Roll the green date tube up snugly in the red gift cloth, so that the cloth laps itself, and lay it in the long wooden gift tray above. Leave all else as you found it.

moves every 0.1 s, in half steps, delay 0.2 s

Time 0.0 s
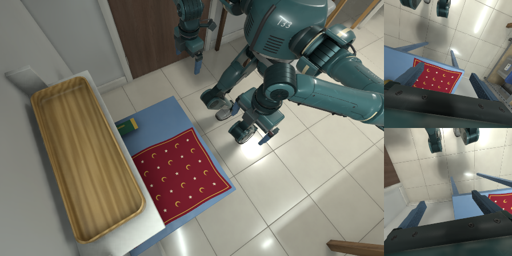C563 R504646392500600500561500420110e479601463 L550634319500600501560501420110e624590309

hold
R500496500 L500496500
R500486500e500486500 L500484500e500484500
R500470500e500468500 L500470500e500468500
R500456500e500458500 L500458500e500458500
R500448500e502454499 L500448500e498456501
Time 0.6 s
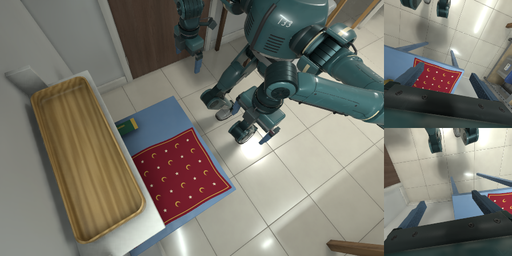C563 R504641392500600500561500420110e479598463 L550630319500600501560501420110e624587309

R500452500e500456500 L500450500e498458501
R500456500e500458500 L500456500e500458500
R500458500e500458500 L500460500e500458500
R500460500e500458500 L500460500e500458500
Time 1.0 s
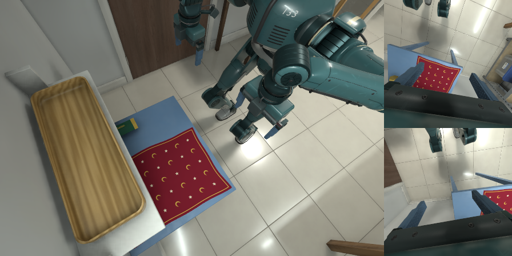C563 R504632392500600500561500420110e480589463 L550621319500600501560501420110e624578309

R500460500e500458500 L500458500e500458500
R500458500e500458500 L500458500e500458500
R500458500e500458500 L500460500e500458500
R500458500e500458500 L500460500e500458500
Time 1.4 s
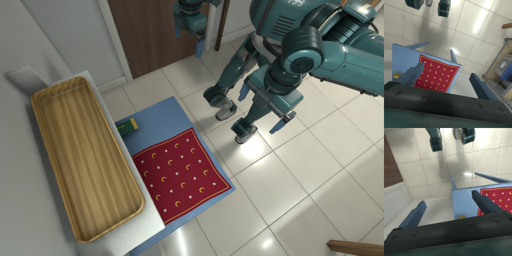C563 R504623392500600500561500420110e480580463 L550611319500600501560501420110e624569309

R500466500e500462500 L500464500e502460499
R500478500e498470501 L500476500e502468499
hold
hold
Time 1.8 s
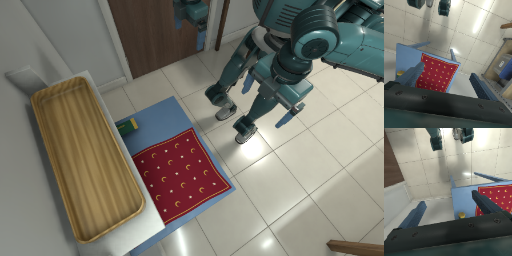C563 R504615392500600500561500420110e480572463 L550604319500600501560501420110e624560309

hold
hold
hold
R471530508494500508475 L513538515504486499460
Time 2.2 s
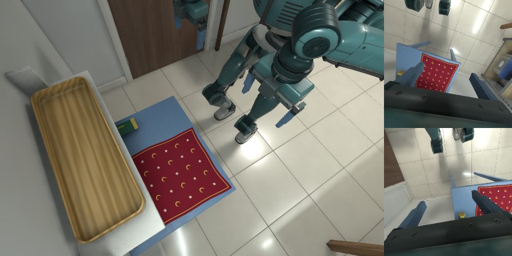C563 R504616392500600500561500420110e479571463 L550604319500600501560501420110e625560309

R440564515486498517500 L527578532507472499460
R426580520484498521500 L530598540510466500460
R427576518484498521500 L530596540510464500460e529534492
R428574520484498521500 L532594539510464500460e526530494
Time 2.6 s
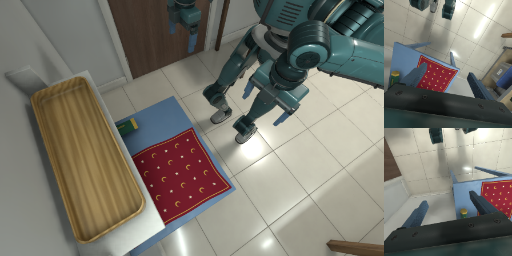C563 R492629395489599491561500421086e478577471 L555620325500600506575504434084e629566307

R428574520484498521500 L532594539509466498460
R427576518484498521500 L532594539509466498460
R427576518484498521500 L532594539510466500500
R428574520484498521500 L529594538510466500500
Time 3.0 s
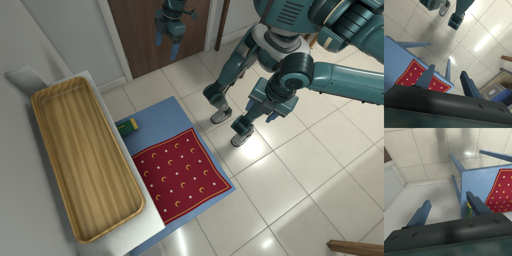C563 R478643399476595480562500422085e478586484 L561638332499599512588506453053e634573306

R434568518485500520500 L528586537510468500500
R458544511490500513500 L518554522507480499500e510516500
L506518508
hold
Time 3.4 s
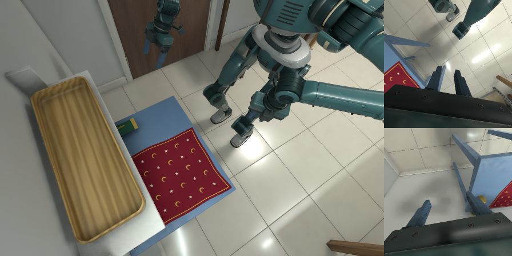C563 R465657402464589471563500422085e479593492 L567655339497598518596508473031e637580305

hold
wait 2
B501501500
B503504499
B507509497
